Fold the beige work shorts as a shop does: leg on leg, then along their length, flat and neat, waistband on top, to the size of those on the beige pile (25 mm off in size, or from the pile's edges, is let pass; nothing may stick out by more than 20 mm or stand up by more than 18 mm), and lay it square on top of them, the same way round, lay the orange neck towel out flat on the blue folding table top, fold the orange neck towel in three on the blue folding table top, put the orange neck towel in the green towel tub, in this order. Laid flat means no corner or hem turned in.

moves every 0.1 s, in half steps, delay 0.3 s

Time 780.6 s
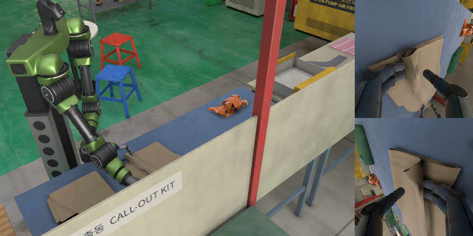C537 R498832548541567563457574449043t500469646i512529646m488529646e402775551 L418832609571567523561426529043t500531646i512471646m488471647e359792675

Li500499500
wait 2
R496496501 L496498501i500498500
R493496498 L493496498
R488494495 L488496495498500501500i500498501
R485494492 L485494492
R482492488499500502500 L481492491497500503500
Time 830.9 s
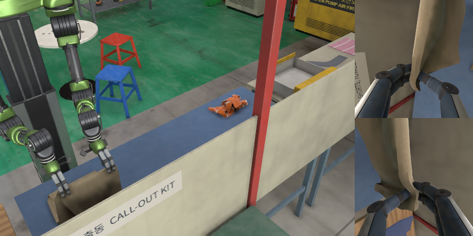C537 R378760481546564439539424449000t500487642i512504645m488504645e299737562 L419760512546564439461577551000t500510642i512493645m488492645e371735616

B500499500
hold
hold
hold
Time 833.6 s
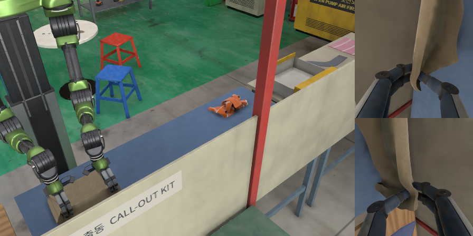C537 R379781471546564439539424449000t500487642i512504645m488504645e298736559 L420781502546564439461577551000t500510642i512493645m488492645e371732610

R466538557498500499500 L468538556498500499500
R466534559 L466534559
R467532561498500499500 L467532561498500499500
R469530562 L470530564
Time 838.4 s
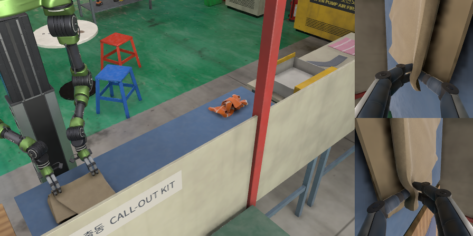C537 R336827542550556434534417456000t500487642i512504645m488504645e242742600 L377827573551556434466583544000t500510642i512493645m488492645e356743680

R484506519497500497500 L486506518498500499500
R488506516 L488506518498500499500
R489504513 L490504515
R491504511498500501500 L493504512498500499500
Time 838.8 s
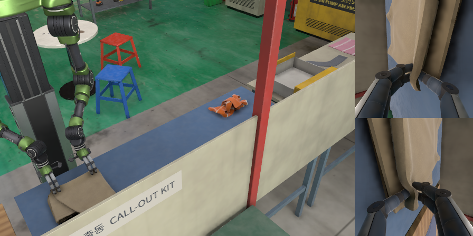C537 R334828545551554433533416457000t500487642i512504645m488504645e239741599 L375828576551554433467584543000t500510642i512493645m488492645e357743682

L494502508
R495502505
R497502503500500500500
hold
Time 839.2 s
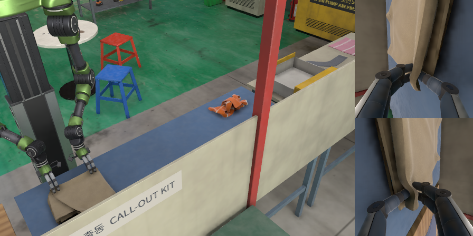C537 R332828547552553433532415458000t500487642i512504645m488504645e238741599 L373828578551553433468585542000t500510642i512493645m488492645e358742683

R499500502
hold
Rt500522488i500482490m500481489 Lt500478488i500520489m500518490
R498496501t500508496i500497497m500497496 L501496502t500493496i500505496m500504496
R498494501t500491502i500516501m500516501 L501494502t500511502i500487500m500487500
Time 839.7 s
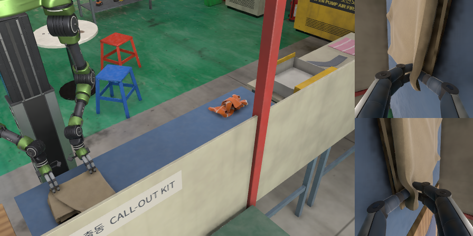C537 R332829547552553433532415458000t500487642i512504645m488504645e238741599 L373829578551553432468585542000t500510642i512493645m488492645e358742684

R500492500t500485503i500522501m500522501 L500492500t500518503i500481501m500482501
R502492499t500483503i500522501m500522501 L500492500t500519504i500480502m500481502
R502492499t500487503i500513501m500513501 L500494500t500518503i500488501m500489501
R502494499t500488502i500504500m500504500 L500496500t500516503i500496501m500496501
R502494499 L500496500t500515502
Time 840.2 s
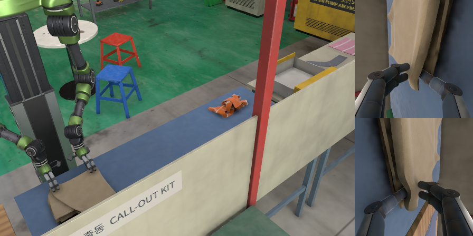C537 R332828547552553433532415458029t500478644i512524646m488523646e237740599 L373827578551553432468585542026t500520644i512477646m488476646e358742684

R502494499t500490501i500499500m500499500 L501496502t500515502i500501500m500501500
L501496502
R498496501t500492501 Lt500513502
R497498505 L498500507
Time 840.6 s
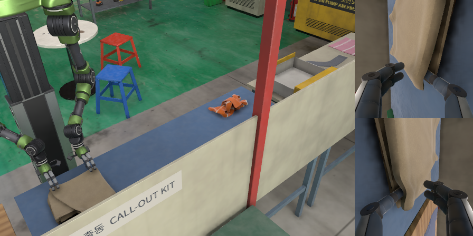C537 R332826547552553433532415458039t500472645i512528646m488528646e237740599 L373826578551553432468585542037t500527645i512473647m488472647e358742684

R492498508t500494501 L493502512
R489500513t500495501 L488504518
R486500518t500496501 L485504523
R484500523t500497501 L483504528
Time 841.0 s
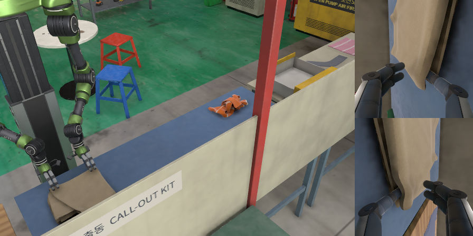C537 R332826547552553433532415458041t500470645i512527646m488527646e236740599 L373825578551552432468585542039t500529646i512473647m488473646e358742685

R480498526t500498501 L481502530t500509501
R479498529t500499501 L479500531t500508501
R479496531t500504499 L477496529t500498500
R479494531t500505499 L477494531t500492499
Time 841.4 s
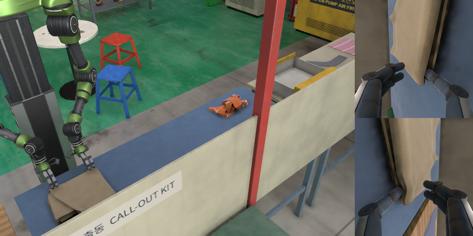C537 R329826551551553433532415458044t500467646i512527646m488527646e233739598 L371826582552553433468585542046t500536647i512473647m488473646e361741687

R477492531 L477494529t500491499
R479490529 L477492529
R478492527 L481492528
R482490524 L482490524
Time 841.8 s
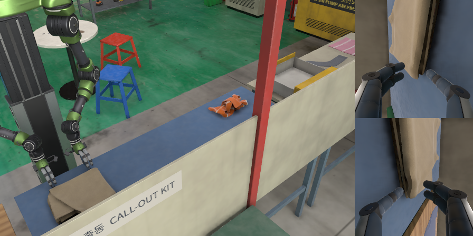C537 R326825555552553433532415458040t500471646i512527646m488527646e229737594 L367825587552553432468585542041t500531646i512473647m488473646e365740690

R485490521 L487490520
R488492516 L488492516
R492494510 L493494512
hold
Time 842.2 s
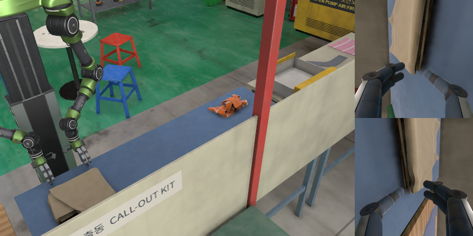C537 R323824559552553433532415458039t500471646i512527646m488527646e226736591 L364824590552553432468585542039t500529646i512473647m488473646e368739691

L497498503
hold
hold
hold
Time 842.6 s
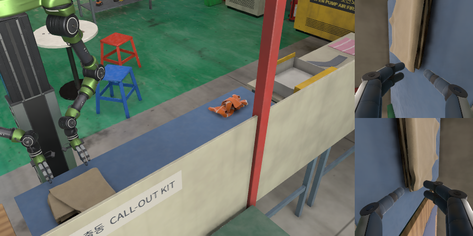C537 R322823561552553433532415458039t500471646i512527646m488527646e224735588 L363823592551553432468585542039t500529646i512473647m488473646e371738692

hold
hold
R501500502
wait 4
R500500500 B500502500
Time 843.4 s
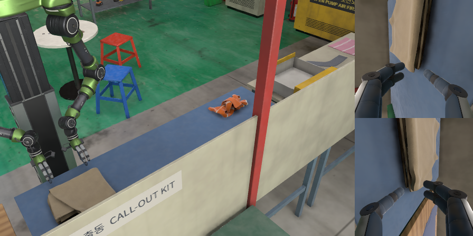C537 R322823561552553433532415458039t500471646i512527646m488527646e224735588 L363823592551553432468585542039t500529646i512473647m488473646e371738692

B499506500
B499511500
B498515500
B498519500
B498524500
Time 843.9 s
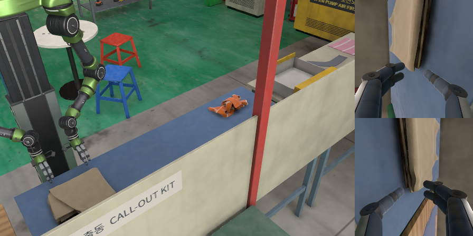C537 R323823562552553433532415458039t500471646i512527646m488527646e226735589 L364823593552553433468585542039t500529646i512473647m488473646e373738693

B498528500
B497532500
L502500501 B496535500
B496540500
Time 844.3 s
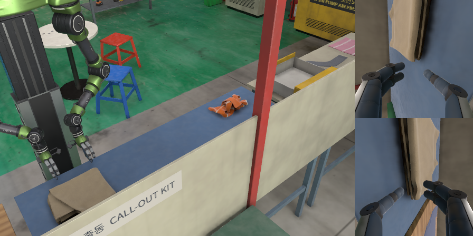C537 R330823569552553433532415458039t500471646i512527646m488527646e233735596 L371823600552553432468585542039t500529646i512473647m488473646e380738700

B495543500
B495547499
B495550499
B495554500
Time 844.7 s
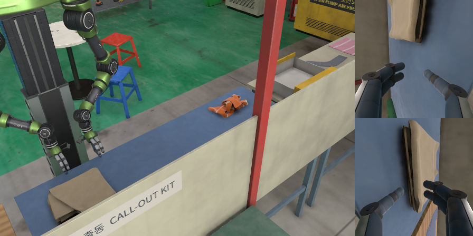C537 R342823580552553433532415458039t500471646i512527646m488527646e245735607 L383823611552553432468585542039t500529646i512473647m488473646e391738711

B494557500
B494560500
B494562500
B493565500
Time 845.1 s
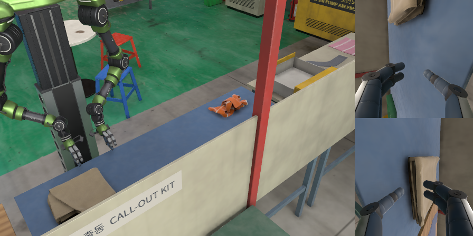C537 R358823595552553433532415458039t500471646i512527646m488527646e261735623 L399823626551553432468585542039t500529646i512473647m488473646e408738726

B493567500
B493569500
B493570500
B493572499
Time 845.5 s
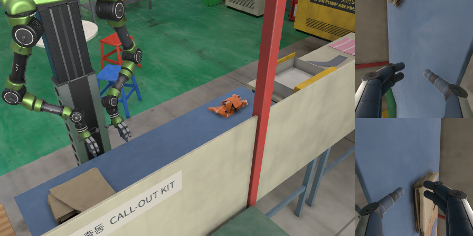C537 R375823611551553433532415458039t500471646i512527646m488527646e275735636 L417823643551553432468585542039t500529646i512473647m488473646e422738740

B493573499
B492574500
B492575500
B492575500
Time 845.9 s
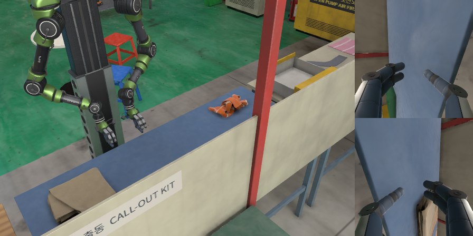C537 R400823634551553433532415458039t500471646i512527646m488527646e303735662 L441823666551553432468585542039t500529646i512473647m488473646e450738765

B492575500
B492575500
B493575499
B493574499
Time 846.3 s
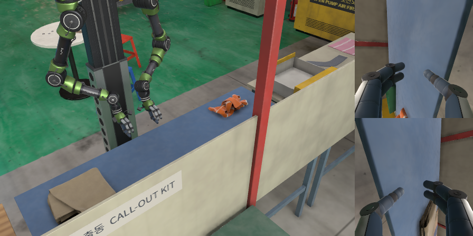C537 R423823656551553433532415458039t500471646i512527646m488527646e325735684 L464823688551553432468585542039t500529646i512473647m488473646e473738787

B493573500
B492572500
B493571500
B493570500
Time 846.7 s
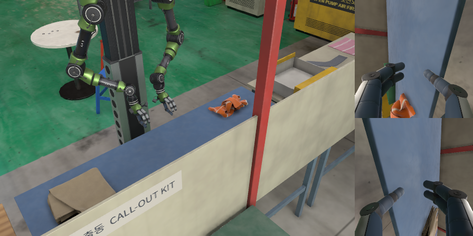C537 R446823678551553432532415458039t500471646i512527646m488527646e348735705 L487823709551553432468585542039t500529646i512473647m488473646e496738809

B493567500
B493565499
B494563499
B494560500
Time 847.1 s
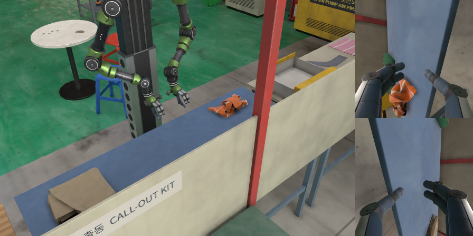C537 R465823696551553432532415458039t500471646i512527646m488527646e365735721 L506823727551553432468585542039t500529646i512473647m488473646e512738824

B494557500
B494554500
B495551500
B495548500
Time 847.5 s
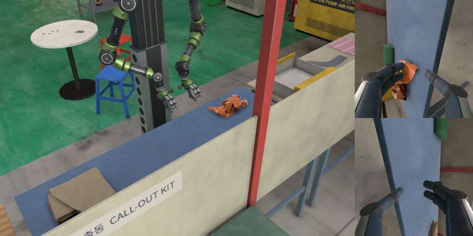C537 R486823715551553432532415458039t500471646i512527646m488527646e388735743 L527823747551553432468585542039t500529646i512473647m488473646e536738846

B496544500
B496540500
B496537500
B496533500
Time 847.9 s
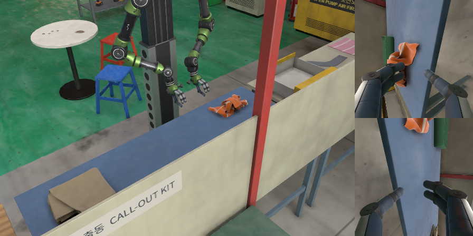C537 R501823730551553432532415458039t500471646i512527646m488527646e403735757 L542823761551553432468585542039t500529646i512473647m488473646e551738860

B497529500
B498524500
B498520500
B499515500
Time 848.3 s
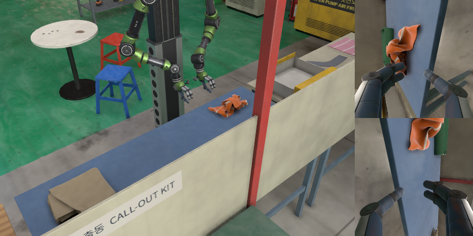C537 R511823739551553432532415458039t500471646i512527646m488527646e414735767 L553823770551553432468585542039t500529646i512473647m488473646e561738870

B499511500
B499507500
hold
hold
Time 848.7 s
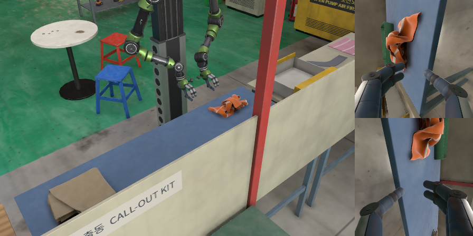C537 R517823744551553432532415458039t500471646i512527646m488527646e419735771 L558823775551553432468585542039t500529646i512473647m488473646e566738874

hold
hold
hold
hold
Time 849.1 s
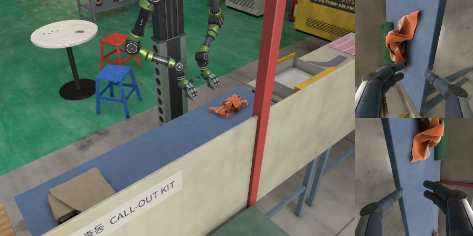C537 R517823744551553432532415458039t500471646i512527646m488527646e419735772 L558823776551553432468585542039t500529646i512473647m488473646e567738875

R506500498502500501500t500501500 L506492498500502500500t500504500i500495500m500495500
R510500497505500505500t500506499i500497500m500496500 L513482494t500513500i500486500m500487500
R517500493510500508500t500501500i500499500m500499500 L522472490498506499500t500515500i500485500m500485500
R522500490513500509500t500506498i500496499m500495499 L529462486498506499500
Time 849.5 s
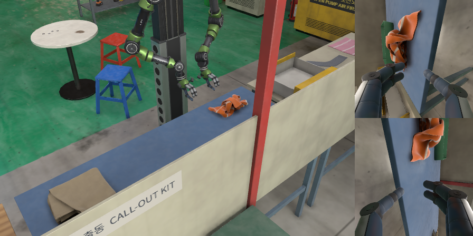C537 R517823744551553433532415457039t500471646i512527646m488527646e419735772 L558823775551553432468585542040t500529646i512472647m488472646e567738875

R527500486516500512500t500498500i500500501m500501500 L538450481498510499500
R533500485518500514500 L546442477498510499500
R539500483521500517500t500497501i500501501 L551434474496512499500
R539500483523500516500 L553432473495512497500i500499500
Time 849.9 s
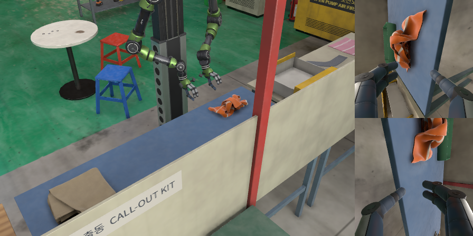C537 R520823743548560436536420452032t500476644i512525646m488524646e423737777 L562817773549552430470585543068t500544646i512458647m488458646e563737880

R540500481526500518500 L555430473495512497500
R540502481526500518500 L554430471495512497500
R542502480524500518500 L554430471495512497500
R540502481524500518500 L554430471495514497500
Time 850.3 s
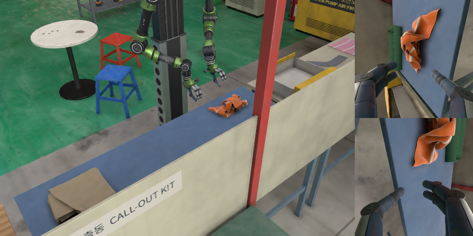C537 R525824741543569443542428445036t500473645i512526647m488526646e429740781 L569808770545551426473586543070t500544646i512458647m488457646e555736884

R540500481524500518500 L555428473495514497500
R540500481524500518500 L555428473495514497500
R540502481523500516500 L555428473497512497500
R540502481523500516500 L554430471497512497500
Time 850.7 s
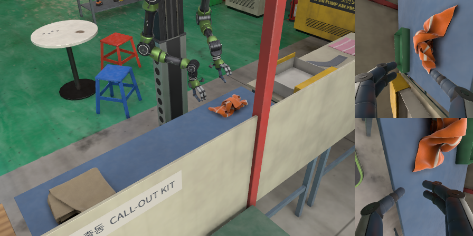C537 R531824738536580453549440436036t500473645i512526647m488526646e441743781 L578797765540549422477587543070t500544646i512457647m488457646e543735883

R540502481524500518500 L555430473498512499500
R540502481524500518500 L554430471496512499500
R540502481524500518500 L555430473496512499500
R540502481524500518500 L555430473495512497500
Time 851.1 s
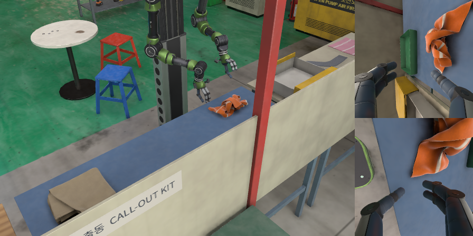C537 R538825735527590465554456429036t500473645i512526647m488526646e457746776 L588785760534547418482588543070t500544646i512457647m488457646e534738875

R540500481524500518500 L553430473495514497500
R538500481523500516500 L551432474497512497500
R535500482521500515500 L548436477498512499500
R529500486518500514500 L540444479498510499500
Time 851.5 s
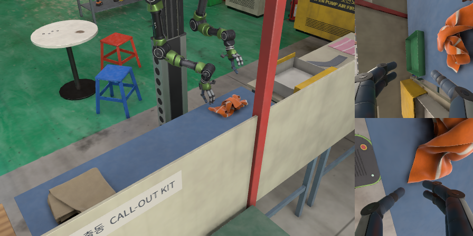C537 R544826732518595475558469424036t500473645i512526647m488526646e467746771 L595775756529545415485589542070t500544646i512457647m488457646e533740868

R524500489513500511500 L531456485498508499500
R517500493510500508500 L522466488498506499500
R509498495507500504500 L513478494
R504498499
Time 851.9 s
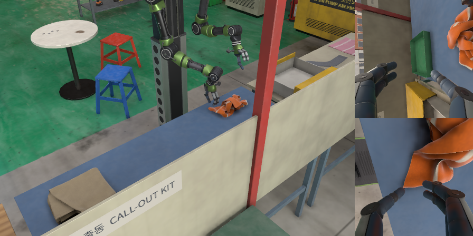C537 R550826730509599487560484422036t500473645i512526647m488526646e483743763 L603765751523543413488590542070t500544646i512457647m488457646e537744856

hold
hold
L500498500
hold
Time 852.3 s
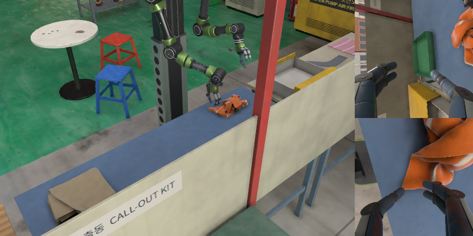C537 R552826729507599490560488421036t500473645i512526647m488526646e486742761 L605762751522542412489591541070t500544646i512457647m488457646e538744854

R498502501
R498506501501502502500
R498510501503504503500
R500514500505506503500
R499518498505506503500
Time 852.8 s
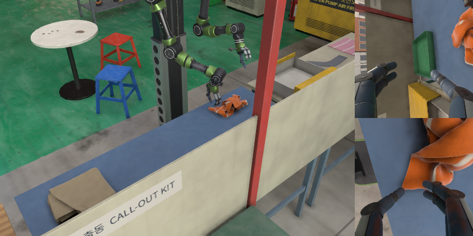C537 R552826729507599490560488421036t500473645i512526647m488526646e486742761 L605762750522542412489591541070t500544646i512457647m488457646e539744854

R501524498507506504500
R501526498507508504500
R500528500508508506500
R500526500508508506500
